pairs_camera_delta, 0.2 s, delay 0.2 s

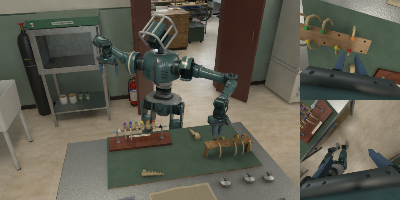R -292 -196 1733, 3 87 49, -93 -15 33, 110. L 403 201 1470, 3 87 50, -99 10 -13, 28. Base. Camera 1079, -3 -87 -49

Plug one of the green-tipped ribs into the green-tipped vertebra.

R: position x=+0 y=+0 z=+0 | L: position x=+83 y=+18 z=-16 rotation rx=-0.5 ry=-0.1 rz=-0.8 | base forward=+0 left=+0 turn_left=+0.0
